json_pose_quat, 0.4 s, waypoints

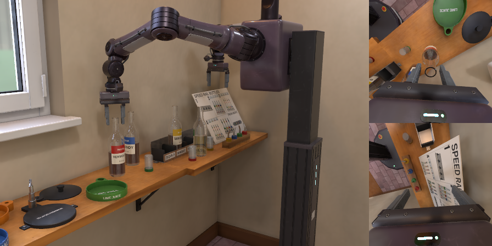R 455 -309 313, 0 0 -100, 98 -17 0, 110. L 512 435 221, 0 0 -100, 62 79 0, 48. Base. Camera -502 1476 496, 54 -82 -19, -84 -55 0
{"right": {"position": [0.455, -0.309, 0.313], "rotation": [0.000, -0.766, -0.643, -0.002], "gripper": 0.110}, "left": {"position": [0.512, 0.435, 0.221], "rotation": [0.000, 0.326, 0.945, -0.002], "gripper": 0.048}, "base": [0.000, 0.000, 0.000]}

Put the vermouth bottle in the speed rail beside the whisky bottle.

{"right": {"rotation": [0.001, -0.766, -0.643, -0.002]}, "left": {"position": [0.511, 0.436, 0.202]}}
